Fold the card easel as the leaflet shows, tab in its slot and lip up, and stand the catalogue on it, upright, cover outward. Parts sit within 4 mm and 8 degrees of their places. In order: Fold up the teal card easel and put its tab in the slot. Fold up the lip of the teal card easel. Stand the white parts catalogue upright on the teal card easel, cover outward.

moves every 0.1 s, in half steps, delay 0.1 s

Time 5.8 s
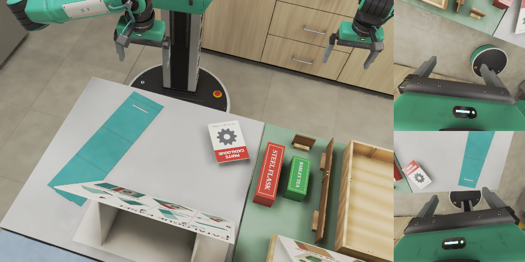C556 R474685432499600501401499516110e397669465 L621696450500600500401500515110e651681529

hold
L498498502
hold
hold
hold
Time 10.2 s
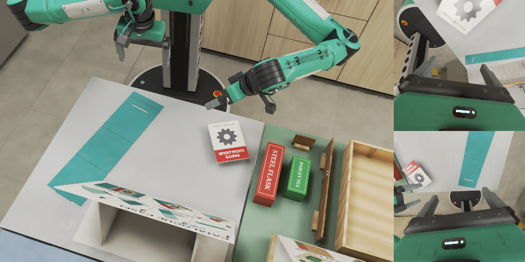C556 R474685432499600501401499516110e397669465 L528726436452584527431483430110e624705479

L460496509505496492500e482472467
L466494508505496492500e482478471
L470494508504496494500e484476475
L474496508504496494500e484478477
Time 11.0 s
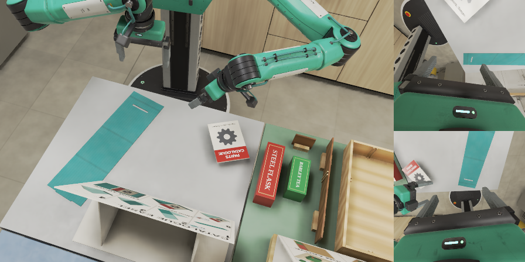C556 R474686432499600501401499516110e397669465 L518725438460587529434495425110e619694469

L492498505e496494494
L496498502500500498500
hold
hold
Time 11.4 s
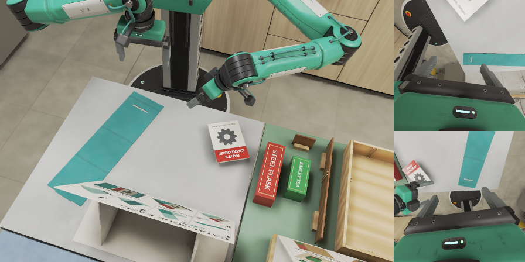C556 R474685432499600501401499516110e397669465 L517725438461587529435496424110e618693468

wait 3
L498496504
L498496506
hold
hold
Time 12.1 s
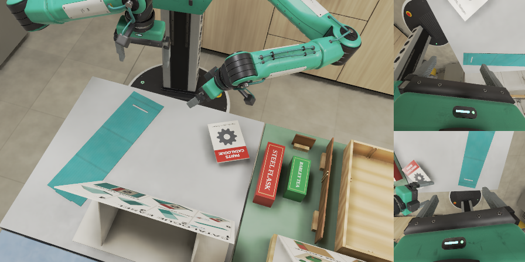C556 R474685432499600501401499516110e397669465 L517725439461587529435496424110e618693468

hold
R479512491500484500500e480488507 L486502499502498500500
R458528479498468500500e451478519 L470506498502496502492
R436540468498452498500e436468528 L454510497502496502500
R425550461498442498500e434468533 L448512496502494502479
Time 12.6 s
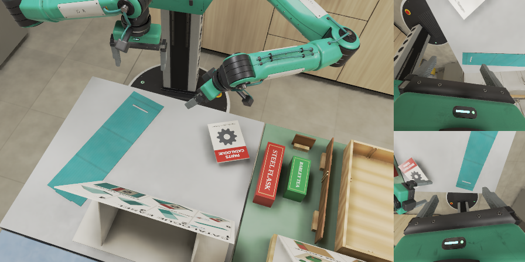C556 R468690429499600500400499500110e389665469 L513726438459587529436496423102e615695466

R419554455498436498500e436476534 L443514494502494502500
R417556454498432498500e446504528 L443514494502494502485
R417556454498432498500e455528521 L441514494504492502500
R419556455498434498491 L441514494504492502484
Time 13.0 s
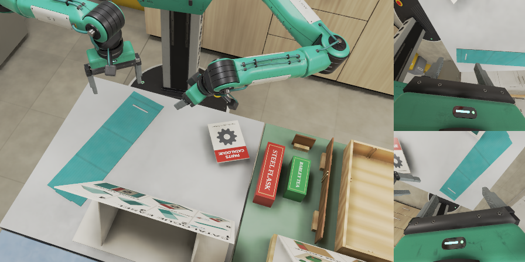C556 R451702419501600500412501453110e376665475 L501730436457586529439497421073e606698460

R423552457496438498500 L439514494502494502500
R427550461496440500473 L441514494502494502485
R431546463494444500500 L442516496502492502500
R435546464496448500475 L439520494502492502485
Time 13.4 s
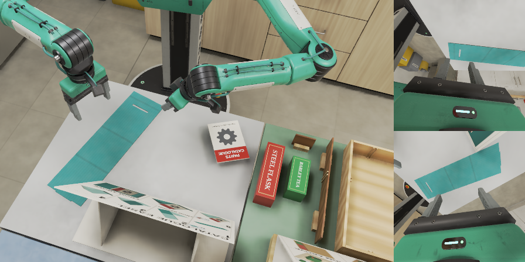C556 R435714410503600499442501419080e370672479 L488733434455584529444499417042e597701455

R437544464496448500500e488522507 L440524496504494502500
R437546462496450502473e492518505 L442528496504494504487
R437552460494452502500e498518500 L448532498502494504500
R439560456496456502477 L454536501502496504494
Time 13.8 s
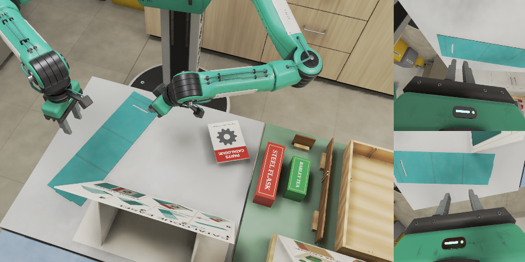C556 R421724402503600498476499403032e367676481 L476739433452583530448500415013e587706452

R445560456496468504500 L464536502502498504500
R457560457496478506495 L470540506502498504500
R467560460496488506500 L478540507500498504500
R475558464496496506500 L480540507500500504500
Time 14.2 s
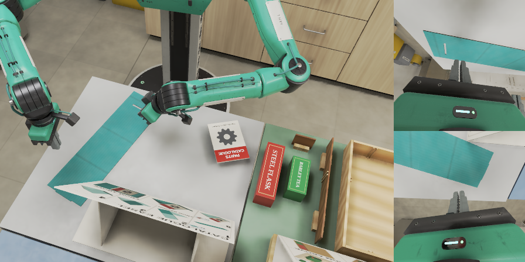C556 R409738392501600497498497400003e370682478 L468748434450581530449501414005e582711452

R478554467496500506500 L484536505
R484544471496502506500 L486528505500498502500
R491524485 L492514505
R500504496 L498504504500500502500
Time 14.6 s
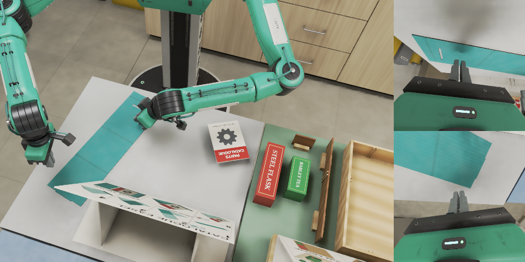C556 R405749385497600496498496400003e375687476 L464756434448580530449500414005e579715453

hold
L500498502
hold
hold
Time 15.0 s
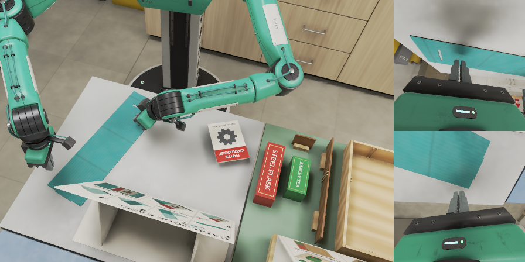C556 R405749385497600495498495400003e375687476 L464756435448580531449500414005e579715453

L502498500
R502496504 Le498492496
hold
hold
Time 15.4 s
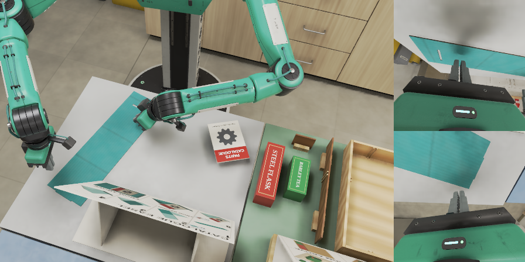C556 R405749385497600495498495400003e375686476 L464756434448580531449500414005e580714453

L502498502
hold
R502500502 L502506500
R502506502 L504520496
R500510502 L504530494500500498500
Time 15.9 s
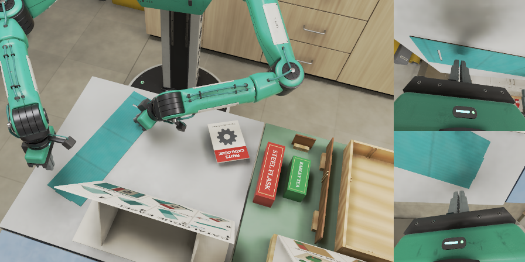C556 R405750385497600495498495400003e375687476 L465757434448580531449500414005e580715453

R500512502 L502528496
R500512502500498500500 L500522500
R500512502 L502524502
R500512500 L505528514
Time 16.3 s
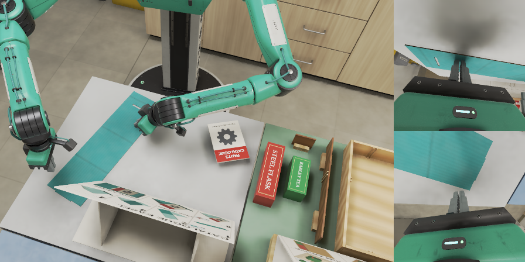C556 R405752386497600495499495400003e376688476 L465761433448580531449500414005e579717454

R500514498 L508526534
R500514498 L514526555
R500510500 L517526569
R500508502e508500495 L517526571
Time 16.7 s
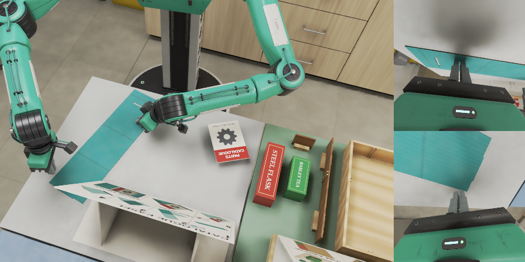C556 R405756385497600496499496400003e377690475 L466761438446579529450498414005e584718456

R500510502 L515526569
R500512500 L508526552
R500512500 L502526526
R500508500 L497526510
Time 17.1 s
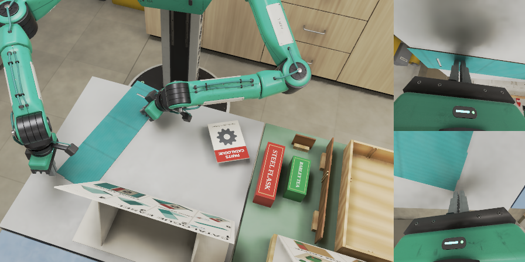C556 R405758385497600495499495400003e377690475 L468761447446579529450498414005e587718458

hold
hold
hold
hold
hold
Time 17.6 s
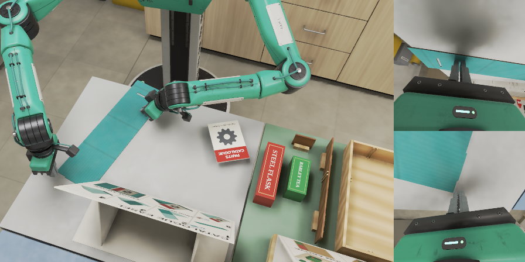C556 R405759385497600495499495400003e377691475 L468761447447579530449499414005e587718457

R496500500
hold
hold
hold
R509512491500498500500
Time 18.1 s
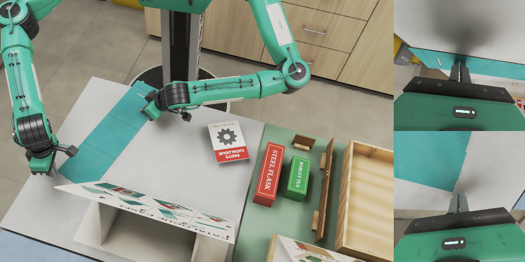C556 R404759385497600495499495400003e377691475 L468761447447579530449499414005e586718457

R517524483500496500500
R515528487
R506524498
R505514512
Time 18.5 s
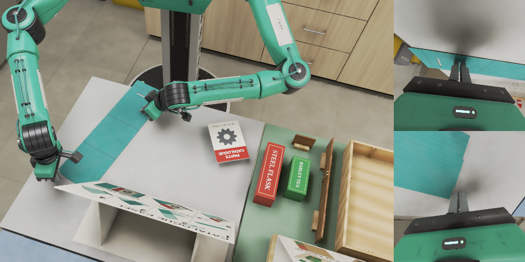C556 R407763382497600495501495400003e382693473 L468761447447579530449499414005e586718457

R507514520
R509512519
R507506516504500498500
R505496512506506494500
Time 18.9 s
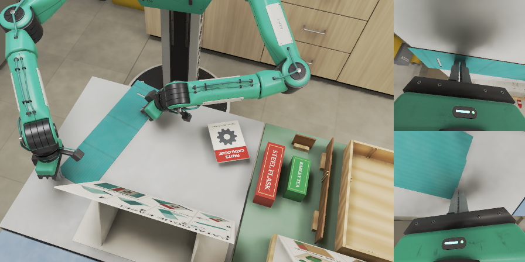C556 R407763384497600494500494400002e380693474 L468761447447579530449499414005e586718457

R505484510505516486500
R505474512505524480500
R505472514504526476500
R505474514504526474500
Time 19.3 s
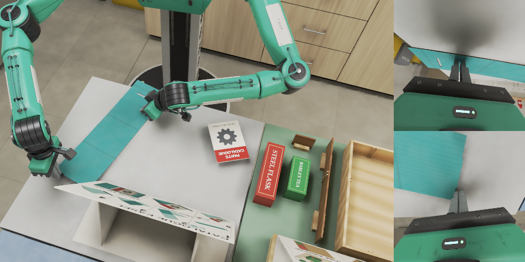C556 R407759385509600496484497401002e376693476 L468761447448579531449499414005e586718457

R507476516506528474500e481500511
R509476515508528473500
R509474517508528475500
R511472521511528479500
